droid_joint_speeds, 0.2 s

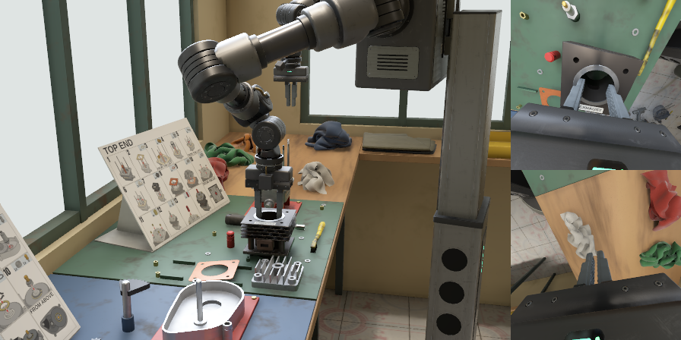R joints 107 40 -125 110 -63 4 -123, 491 -310 1088, 0 0 -100, 98 18 0, 7. L joints 70 41 -118 124 -63 -35 -89, 314 269 912, 1 0 -100, -98 -21 -1, 40. Torso joints 922. Base. Camera -261 1545 1435, 41 -87 -28, -90 -43 -1

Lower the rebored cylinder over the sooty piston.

[-0.02, 0.02, 0.01, -0.01, 0.03, 0.01, -0.02, 0.92, 0.02, 0.00, 0.00, 0.03, -0.02, 0.00, 0.04, 0.50, 0.000, 0.000, 0.000, 0.00]
